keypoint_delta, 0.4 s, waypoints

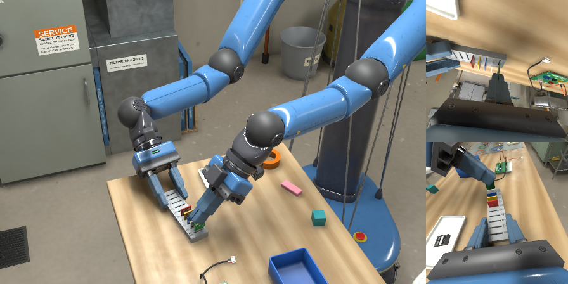R -79 837 848, 44 50 -74, -86 0 -51, 39. L -20 797 756, -58 74 -34, 51 0 -86, 1. Camera 1707, 1 62 78, 100 -1 0

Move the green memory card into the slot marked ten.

R500502499488502495511502508 L499509500498500503503500495
